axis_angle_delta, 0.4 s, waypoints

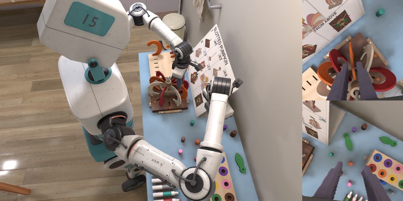R 443 -280 304, 14 0 -99, 0 -100 0, 47. L 441 5 176, 0 0 -100, -77 -64 0, 19. Base. Camera 83 -537 1138, 16 47 -87, 91 -41 -6

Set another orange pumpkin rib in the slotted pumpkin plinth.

right position: -0.1 0.0 0.0
left position: 2.1 4.6 4.0; rotation: -0.28 -0.30 0.91 5.9
base: -0.1 0.0 0.0
